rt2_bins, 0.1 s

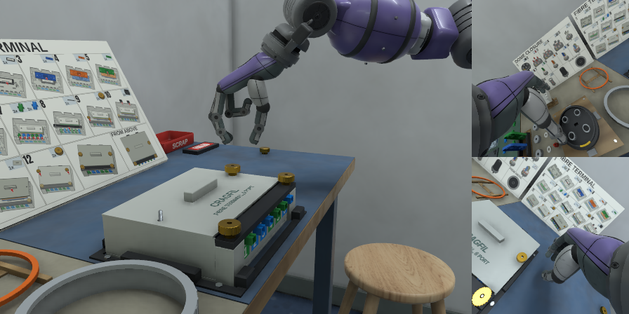R 436 -214 106, 0 1 -100, 98 20 0, 30, tips 14 24 124, 24 69 125, 7 69 125, -10 40 66. L 411 353 255, 0 0 -100, -100 0 0, 96, tips 15 12 123, 21 -106 124, 4 -106 125, -13 -107 122. Base. Camera 156 400 245, 41 -88 -25, -91 -42 -1

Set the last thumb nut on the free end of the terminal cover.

0 132 110 125 127 129 117 176 128 128 128 128 128 128 128 128 128 128 128 128 128 128 128 128 128 128 0 128 128 128 128 128 128 128 128 128 128 128 128 128 128 128
